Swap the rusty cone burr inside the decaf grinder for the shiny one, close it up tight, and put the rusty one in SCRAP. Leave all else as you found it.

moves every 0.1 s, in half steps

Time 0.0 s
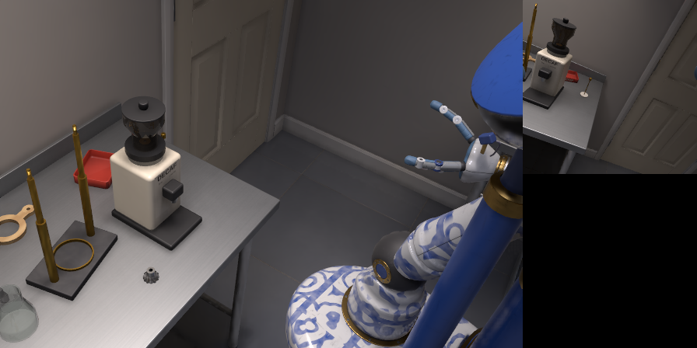C542 R604668466414507550550512586142t500418647i571541647m429541647e617618382

hold
R500494500
R500480500e500482500
R500464500e500464500
R500452500e498454501
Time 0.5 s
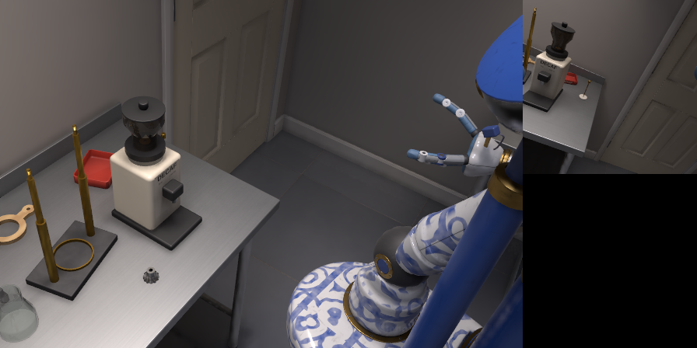C542 R604663466414507550550512586142t500418647i571541647m429541647e616615381

R500448500e493454499
R498452501e496456500
R500460500e503458501
R500476500e512464501
hold
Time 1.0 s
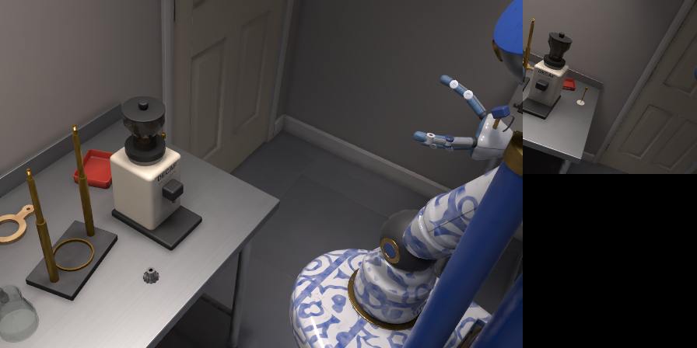C542 R604652466414507550550512586142t500418647i571541647m429541647e616604382

hold
hold
hold
hold
B502500500
B508502500
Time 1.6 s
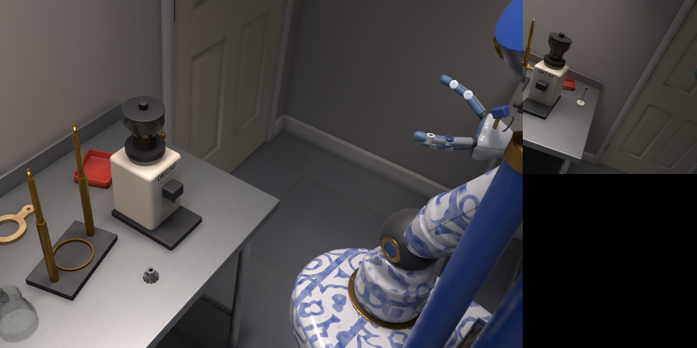C542 R604652466414507550550512586142t500418647i571541647m429541647e616603382

B517505500
B526508500
B535510500
B542511500
B546512501
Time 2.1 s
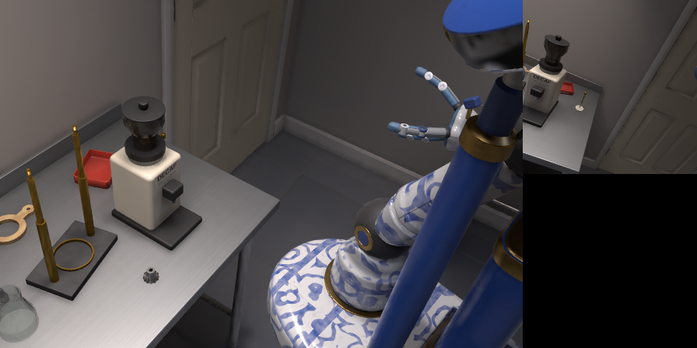C542 R590652473414507550550512586142t500418647i571541647m429541647e603603389

B549514501
B550514500
B550514500
B547513500
B542511501
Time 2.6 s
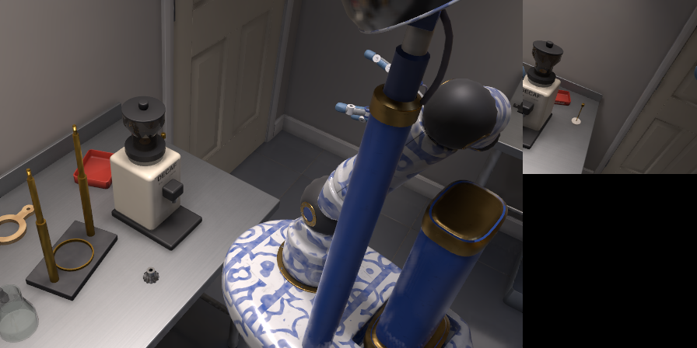C542 R567653486414507550550512586142t500418647i571541647m429541647e579603401

B535509500
B526507500
B517505500
B507502500
hold
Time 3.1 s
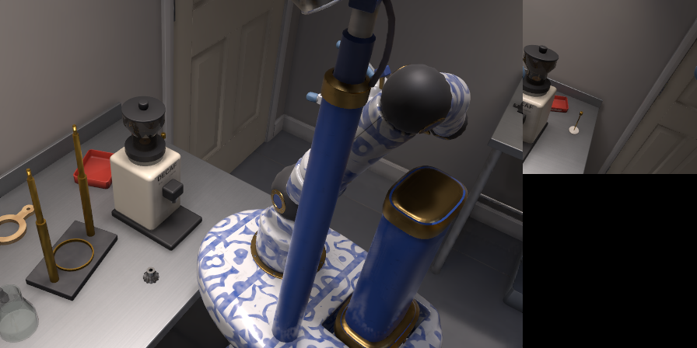C542 R555653492413507550550512586142t500418647i571541647m429541647e568603407

hold
hold
hold
hold
R496500502496498500500
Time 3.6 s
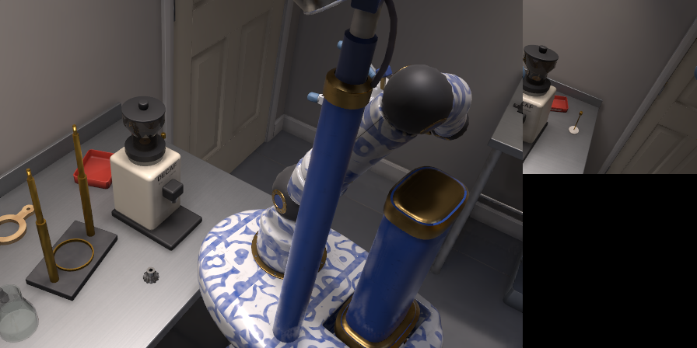C542 R556652491413507550550512586142t500418647i571541647m429541647e568603407

R491502504488494499500e498498505
R484504508480492496500e498496510
R476506511473490495500e497494512
R469508514465486492500e494492520
R464510517457484489500e491492524
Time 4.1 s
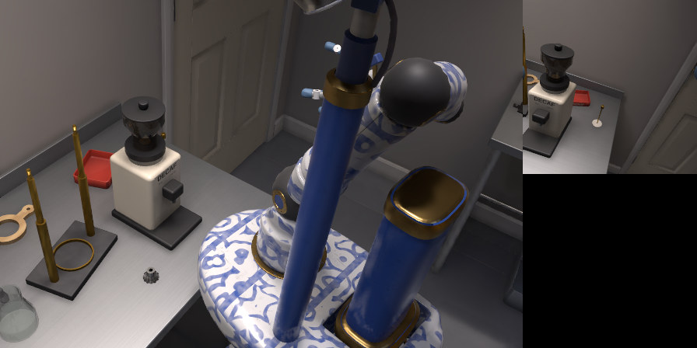C542 R550654493410519540544527586142t500418647i571541647m429541647e567602410

R458510520450486484500e489488527
R453512522444490480500e487486528
R449512524442492474500e484486532
R446512526442496470500e480488534
R439510526443502463500e478488533
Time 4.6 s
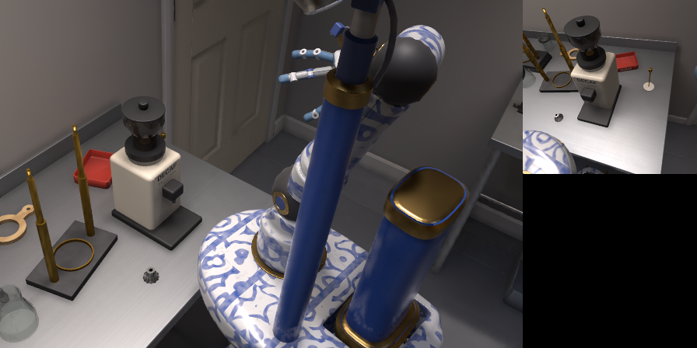C542 R538659498415551513545558568142t500418647i571541647m429541647e563598419

R433508527446510459500e476488533
R429506527451516457500e473488532
R422502528458520453500e471490533
R414498529467526454500e471492531
R408494526475530456500e469492528
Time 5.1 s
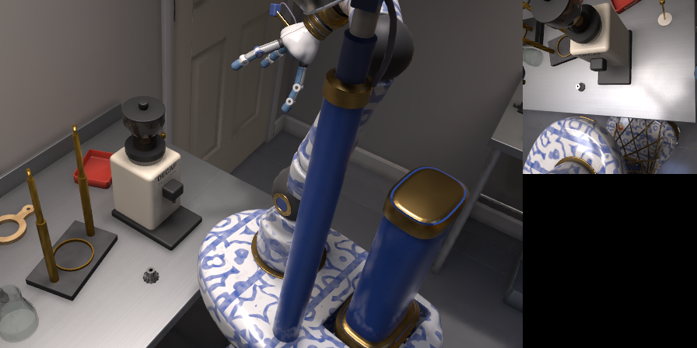C542 R520661505444583495577554534142t500418647i571541647m429541647e556595428

R401492520483532459500
R396490514493534466500
R388486506500534471500
R388484497503532479500
R390484492506532484500
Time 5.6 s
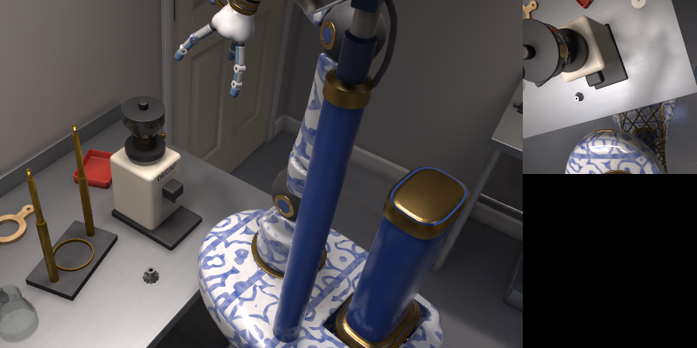C542 R493659508472596501596528505142t500418647i571541647m429541647e546594434

R391484485509530491500
R396484476509528496500
R408484473507524501500
R416486471506520504500
R429488471507516506500
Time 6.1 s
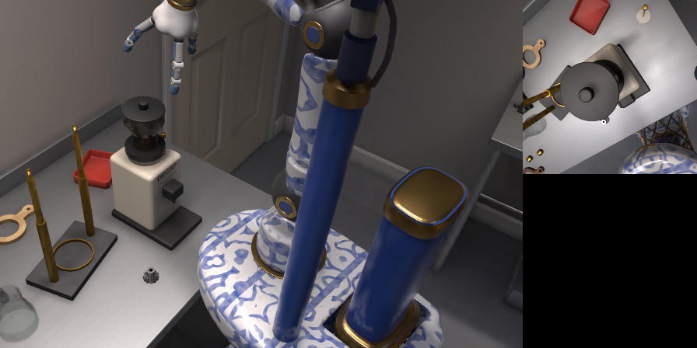C542 R467655502478597513596524484142t500418647i571541647m429541647e539594437

R442490474505514506500
R457490478503510505500
R474494488502506504500
R489498494
hold
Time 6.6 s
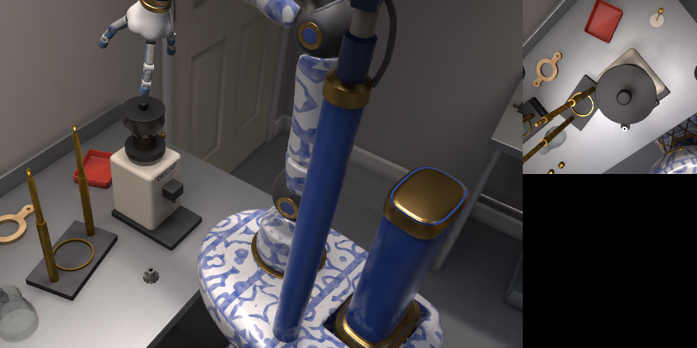C542 R457653498476595518593528477142t500418647i571541647m429541647e537594438

hold
hold
R500502500492504493500t500505500i495497500m505497500
R499506498486508484500t500511500i491495500m509495500
R497514499484510481500t500512500i490494500m510494500
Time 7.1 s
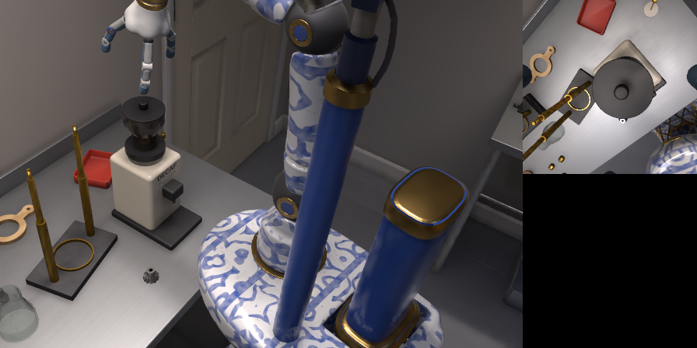C542 R457654497483598513594520472132t500426647i564537647m436537647e534594440

R497518499485510483500t500510500i491495500m509495500
R499522498486510484500t500507500i491495500m509495500
R500524500487510486500t500505500i497498500m503498500
R500526500490508489500t500505500i497498500m503498500
R500526500494506492500t500499500i494496500m506496500
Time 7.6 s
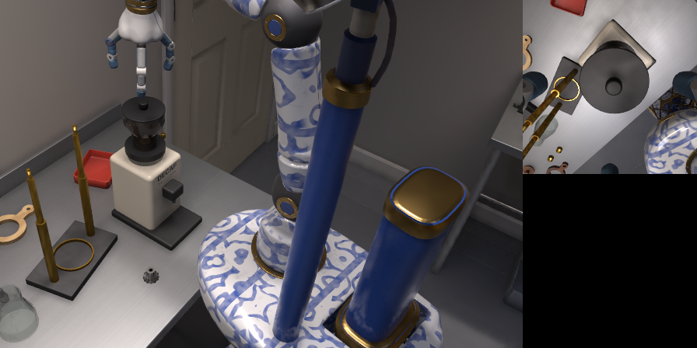C542 R457660497496600503593504463111t500437647i555532647m445532647e525596446

R499526498496502495500t500516501i472484498m528484498
R500528500496502495500t500500499i499500500m501500500
R500528500t500500499
R500526500499502498500
R502526499499500498500
